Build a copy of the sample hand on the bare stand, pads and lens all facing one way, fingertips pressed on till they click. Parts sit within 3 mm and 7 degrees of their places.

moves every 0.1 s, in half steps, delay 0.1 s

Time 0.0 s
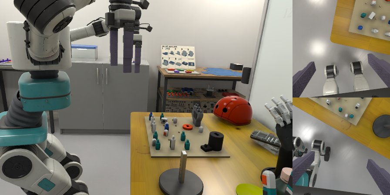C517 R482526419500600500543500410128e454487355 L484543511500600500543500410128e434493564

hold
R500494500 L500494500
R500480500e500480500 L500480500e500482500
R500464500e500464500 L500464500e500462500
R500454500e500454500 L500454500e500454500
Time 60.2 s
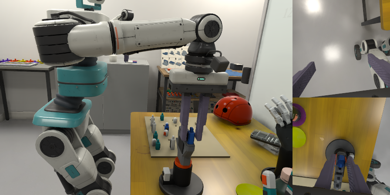C517 R534561369500600500400500492028e461503353 L470540585500600500507500400128e414504623

R500490500
R500472500
R501458507
R499454518
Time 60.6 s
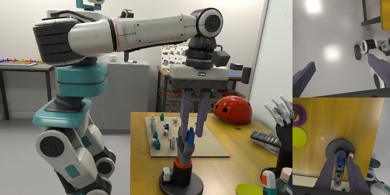C517 R534555370500600500400500492028e462503353 L470540585500600500507500400128e414504623

R497464545
R496484584
R496506612
R496524625501498502500
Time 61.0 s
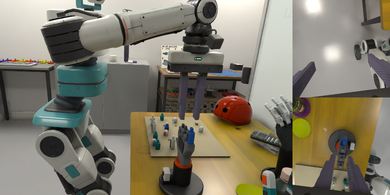C517 R533552386501600500400501492028e467503355 L470540585500600500507500400128e414504623

R495540628
R496552625500498500500
R495566615500498500500e556518533
R498580605
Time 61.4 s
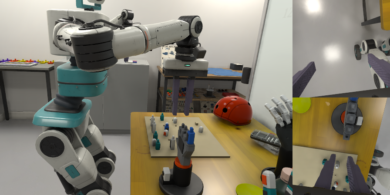C517 R532565415500600499400500490028e479507361 L470540585500600500507500400128e414504623

R498586585
R497588561503498500500
R499576534
R501556514
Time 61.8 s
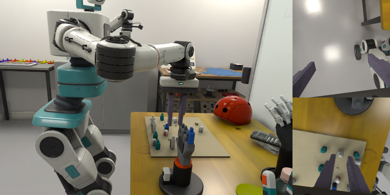C517 R532583427500600500401500490028e486514367 L470540585500600500507500400128e414504623

R501534504
hold
R500502500
R500500500
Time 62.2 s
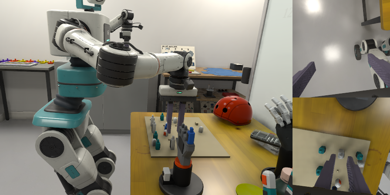C517 R532585427500600500401500489028e486516368 L470540585500600500507500400128e414504623

hold
R500508500
R500522500500502500500
R500534500
R500540500
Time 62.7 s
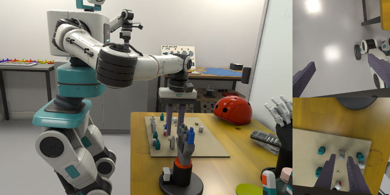C517 R532591427500600500400500490028e486517368 L470540585500600500507500400128e414504623

R500540500
R502532499
R500524500
R500514500
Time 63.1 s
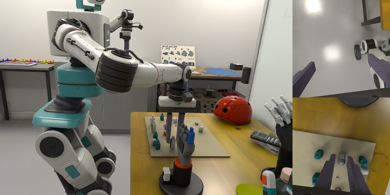C517 R532597427500600500400500490028e486520368 L470540585500600500507500400128e414504623

R500508500500502500472
hold
hold
hold
hold
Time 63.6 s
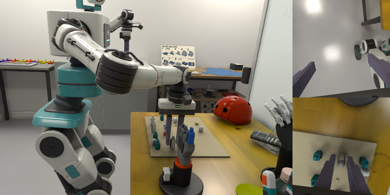C517 R532598427500600500400500491028e486520369 L470540585500600500507500400128e414504623

hold
hold
hold
R500488500
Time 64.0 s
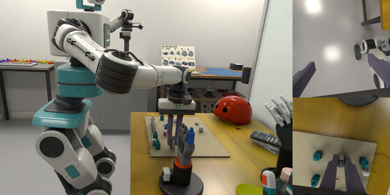C517 R532598427500600500400500491017e486520369 L470540585500600500507500400128e414504623

R500466500
R501436492
R501406479
R501390462
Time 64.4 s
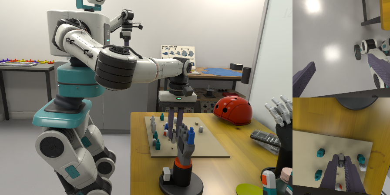C517 R532585425500600500400500491017e485516366 L470540585500600500507500400128e414504623

R500388444
R501394426
R502402415
R502410405e459462473
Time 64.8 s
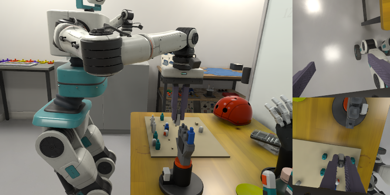C517 R532561410500600501400500491017e477507360 L470540585500600500507500400128e414504623

R504418398
R504432394
R503448389
R503474399497502500500
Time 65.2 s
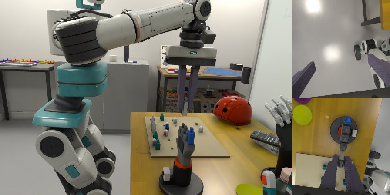C517 R533545384500600501400500491017e469502355 L470540585500600500507500400128e414504623

R503508422
R502532450
R501538479
R501528494
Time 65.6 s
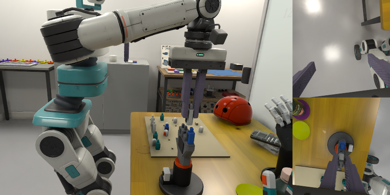C517 R533551375500600500400500492017e464502354 L470540585500600500507500400128e414504623

R500514500
hold
hold
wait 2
R501504502500496500500
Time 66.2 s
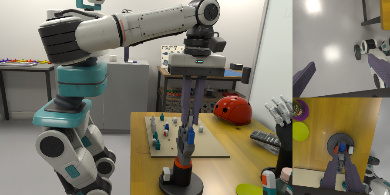C517 R533552375500600500400500492017e464503354 L470540585500600500507500400128e414504623

R501508502
R500510500
R500508500
R500510500
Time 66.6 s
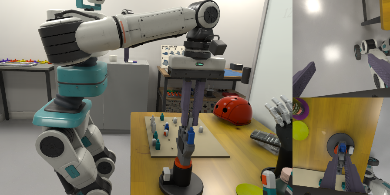C517 R533554375500600500400500490017e463503353 L470540585500600500507500400128e414504623

R500510500
R500510500
R500510500
R500510500
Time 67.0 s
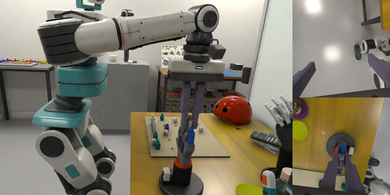C517 R533557376500600500400500490017e463503353 L470540585500600500507500400128e414504623

R500508500
hold
hold
R502502499
hold
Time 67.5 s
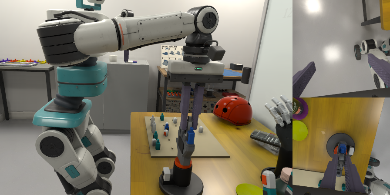C517 R533557376500600500400500490017e463503353 L470540585500600500507500400128e414504623

hold
hold
R500500500
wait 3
R500500500500500500515
R500500500500500500511
hold
hold
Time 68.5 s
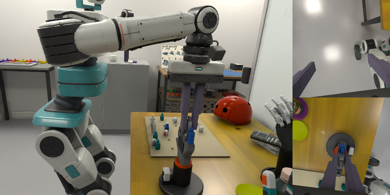C517 R533557376500600500400500490032e463503353 L470540585500600500507500400128e414504623

R500496500
R500480500
R501464502
R498458507
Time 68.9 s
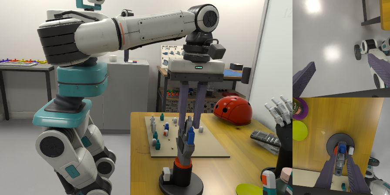C517 R533552376500600500400500490028e464503354 L470540585500600500507500400128e414504623

R494462522
R487478555
R482498587
R476514610500498500500
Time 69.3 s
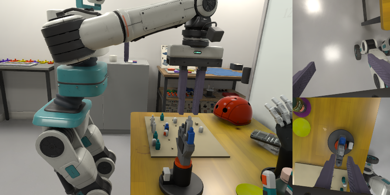C517 R531547384500600500400500490028e467503355 L470540585500600500507500400128e414504623

R473524622
R473534625
R473540625e556510530
R474542624
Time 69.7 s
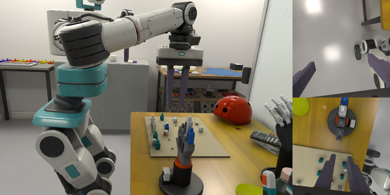C517 R526553410501600499401500489028e476505359 L470540585500600500507500400128e414504623

R473544622
R473552619
R474558616
R475564615
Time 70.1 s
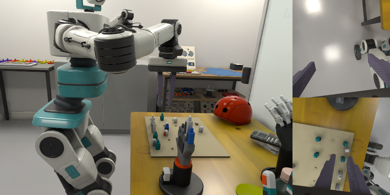C517 R519565440500600499401500489028e492510371 L470540585500600500507500400128e414504623

R478568606
R481570586503498500500
R486566564
R493554536
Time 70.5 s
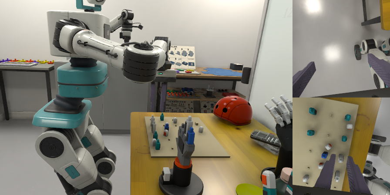C517 R515579457500600499401500489028e501519385 L470540585500600500507500400128e414504623

R497538515
R501520504
hold
hold
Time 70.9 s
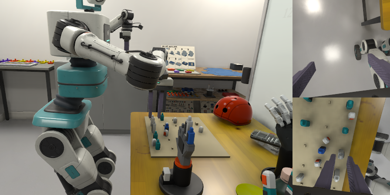C517 R515586461500600500401500488028e502522387 L470540585500600500507500400128e414504623

R500502500
R500514500500502500500
R500528500
R498538501
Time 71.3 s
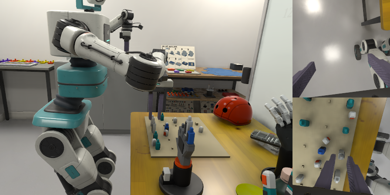C517 R515589461500600500401500489028e501523387 L470540585500600500507500400128e414504623

R498542501
R500538500
R500528500
R500518500
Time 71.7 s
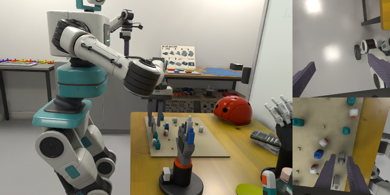C517 R515597461500600500401500489028e500527387 L470540585500600500507500400128e414504623

R500510500500500500472
hold
R500502500
hold
hold
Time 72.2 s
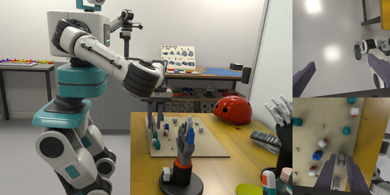C517 R515598461500600500401500489028e500528387 L470540585500600500507500400128e414504623

hold
hold
hold
hold
hold
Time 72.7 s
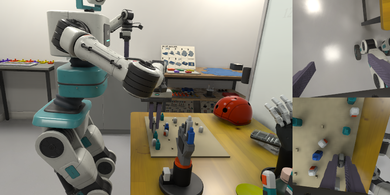C517 R515598461500600500401500489017e500528387 L470540585500600500507500400128e414504623

R500496500
R500478500
R500456497
R504430482
R509410463
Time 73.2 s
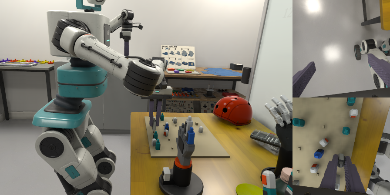C517 R515591460500600500401500489017e500523386 L470540585500600500507500400128e414504623

R513406439
R517412421
R521420410e454448434
R522426404
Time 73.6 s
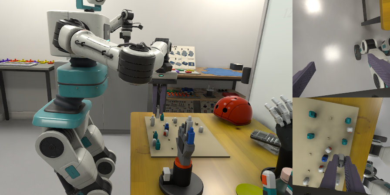C517 R518571446500600501401500489017e493512373 L470540585500600500507500400128e414504623

R523432399
R523438396
R525440395
R525444392
